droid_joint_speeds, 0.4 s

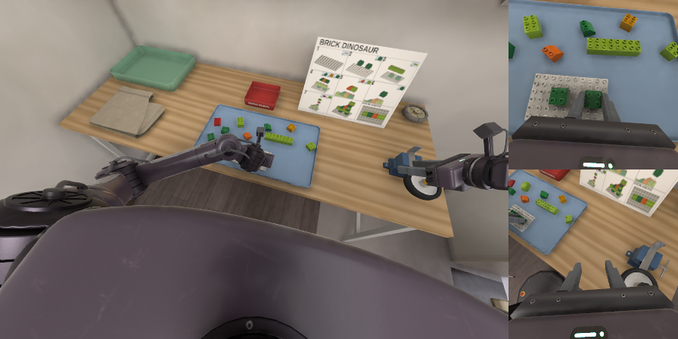R joints 108 101 -105 121 -59 7 -103, 448 -364 210, 48 32 -82, 56 -83 0, 44. L joints 30 36 -58 110 -45 -68 -77, 486 75 37, 57 -5 -82, -9 -100 0, 30. Torso joints 723. Camera 115 13 635, 45 11 -88, 24 -97 0

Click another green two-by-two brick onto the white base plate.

[0.00, 0.00, 0.00, -0.01, 0.00, 0.00, 0.00, 0.60, 0.01, -0.01, -0.04, -0.03, 0.04, 0.00, -0.01, 1.00, 0.000]
